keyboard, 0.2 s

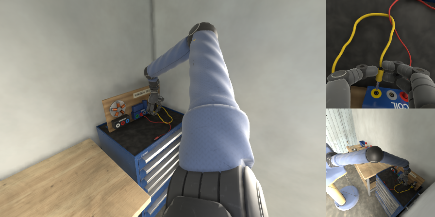R -66 546 968, 0 100 1, -60 1 -80, 8, tips 0 -17 158, 15 12 160, -15 14 159. Base. Head -64 27. Camera 603, 0 46 89, 100 0 0

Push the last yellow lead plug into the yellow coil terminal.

> a4 f4 w3 q1 x8
